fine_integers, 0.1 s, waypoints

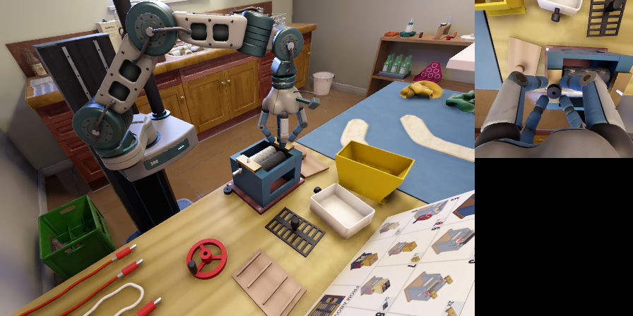R 496 263 157, 0 0 -100, -78 -63 0, 37, tips 0 -27 157, 28 0 157, 0 28 158, -28 0 157. Base. Camera 816 -230 524, -59 55 -60, 73 68 -10
49649,26254,15731,28372,-13489,-80,3653,0,-2744,15703,2796,0,15735,0,2808,15783,-2761,0,15748,0,0,0

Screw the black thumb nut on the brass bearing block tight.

49628,26260,15775,27680,-14862,-80,2356,0,-2040,15755,2122,0,15740,0,1995,15789,-2084,0,15752,16,0,9
